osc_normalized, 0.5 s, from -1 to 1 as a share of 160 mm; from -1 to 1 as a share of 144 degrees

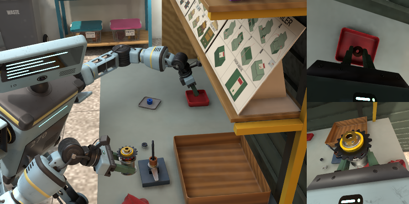R 601 -116 227, 62 61 -50, 70 -72 -1, 44. L 506 705 56, 36 25 -90, 58 -81 0, 28. Base. Camera 1126 -899 1062, -41 74 -53, 88 47 -1

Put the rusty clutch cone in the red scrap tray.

[0.000, 0.000, 0.000, 0.000, 0.000, 0.000, 0.35, 0.006, 0.003, -0.170, 0.000, 0.000, 0.000, 0.63, 0.000, 0.000, 0.000]
